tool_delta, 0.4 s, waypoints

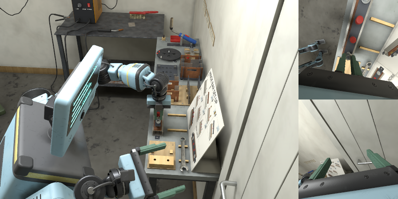R 60 567 449, 92 7 39, 36 29 -89, 110. L 55 899 1016, 1 100 -1, 100 -1 -2, 16. Base. Camera 1827, 1 61 79, 100 -1 0

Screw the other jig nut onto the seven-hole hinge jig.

R500500500 L500500506501500500484 B500500500
